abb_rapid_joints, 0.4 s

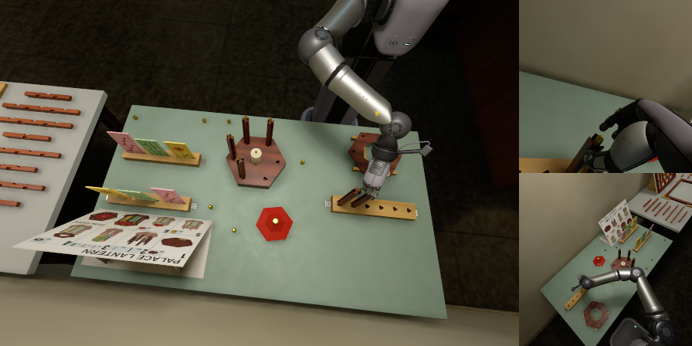R joints 96 37 78 91 -125 -62 104, 630 -73 202, 19 33 -93, 86 -50 0, 20, tips 13 16 105, 13 61 106, 5 37 62, -8 34 55. Torso joints 768. Base. Camera 865 -401 865, -36 -3 -93, -11 99 1
MoveAbsJ [95.9,37.0,78.4,90.9,-124.9,-62.0,103.6], vmax, fine, tool0;
g_MoveTo 20.2;
Set_thumb [12.6,16.3,104.7];
Set_index [12.8,61.3,105.9];
Set_middle [5.1,36.9,62.3];
Set_ring [-8.3,33.8,55.3];
Set_torso [767.8];
Set_base [0.0,0.0,0.0];

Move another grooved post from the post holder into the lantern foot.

MoveAbsJ [92.6,36.8,78.3,90.4,-128.3,-60.6,105.3], vmax, fine, tool0;
g_MoveTo 6.9;
Set_thumb [12.6,24.1,104.7];
Set_index [13.3,48.6,106.0];
Set_middle [5.1,37.0,62.4];
Set_ring [-8.3,33.8,55.4];
